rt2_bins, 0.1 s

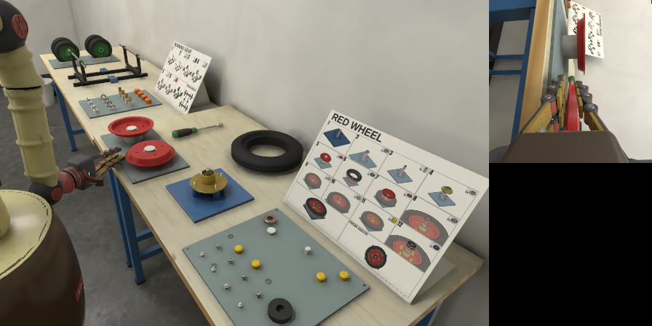R 238 479 35, 52 84 -11, 6 9 99, 16. Base. Camera 461 -579 612, 18 84 -52, 98 -19 3

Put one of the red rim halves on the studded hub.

0 133 135 127 128 128 128 224 128 128 128
